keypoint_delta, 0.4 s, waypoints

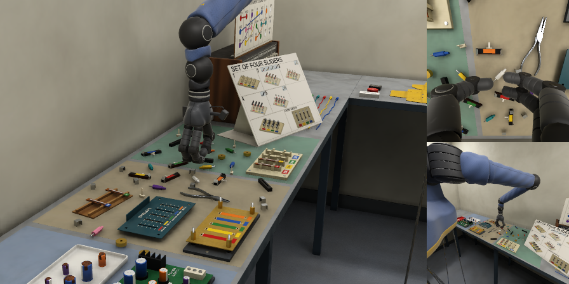R -29 547 1463, 1 100 0, -42 0 -91, 16, tips 0 -20 159, 15 19 160, -15 19 160. Base. Camera 1465, 1 32 95, 100 -2 0

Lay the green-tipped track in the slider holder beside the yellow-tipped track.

R355503419501500499498500500t500500500i500500500m500500500 B500500500
